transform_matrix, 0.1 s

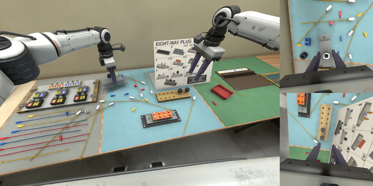R 540 -357 146, 0 0 -100, 100 8 0, 50. L 618 113 78, 0 0 -100, -95 -30 0, 49. Base. Head -6 50. Camera 147 -8 485, 64 -6 -76, -10 -100 0
right matrix: -0.081 0.997 -0.001 0.540 0.997 0.081 0.001 -0.357 0.001 -0.001 -1.000 0.146; gripper: 0.050
left matrix: 0.304 -0.953 0.004 0.618 -0.953 -0.304 0.000 0.113 0.002 -0.004 -1.000 0.078; gripper: 0.049
base: 0.000 0.000 0.000
head: -0.100 0.870

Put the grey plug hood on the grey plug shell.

right matrix: -0.081 0.997 -0.001 0.540 0.997 0.081 -0.001 -0.359 -0.001 -0.001 -1.000 0.147
left matrix: 0.270 -0.963 0.004 0.590 -0.963 -0.270 0.000 0.086 0.002 -0.004 -1.000 0.102; gripper: 0.039
head: -0.098 0.870
